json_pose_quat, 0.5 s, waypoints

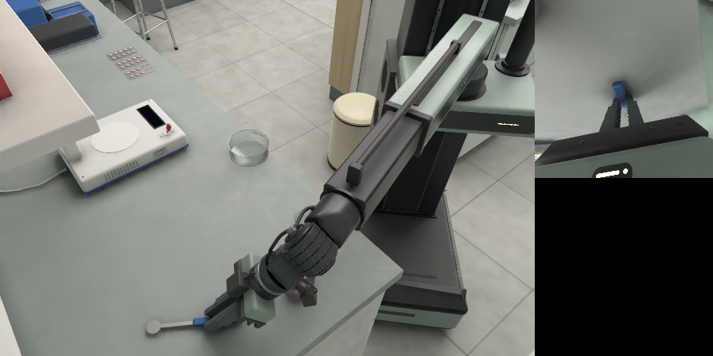R 746 -507 17, 15 -64 -75, 97 23 0, 15. Camera 1092 -348 767, -68 -11 -72, -14 99 -1
{"arm": {"position": [0.746, -0.507, 0.017], "rotation": [0.276, 0.580, 0.735, -0.217], "gripper": 0.015}}

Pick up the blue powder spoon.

{"arm": {"position": [0.747, -0.507, 0.040], "gripper": 0.000}}
